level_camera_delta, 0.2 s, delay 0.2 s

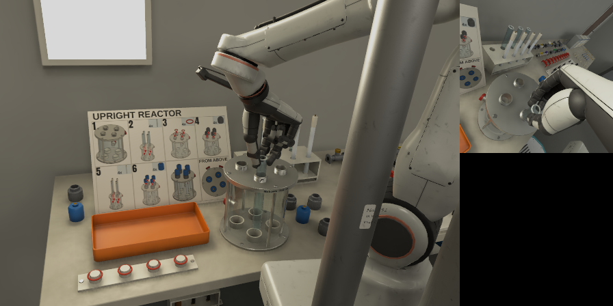R 103 392 825, 0 100 1, 70 -1 72, 13, tips 21 49 176, 33 83 178, 8 85 178, -15 61 80, -31 59 73. Base. Camera 642, 3 42 91, 100 -7 0

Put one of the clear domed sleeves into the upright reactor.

R499527499500500501487t503528490i497486495m500485494r500500500l501500500
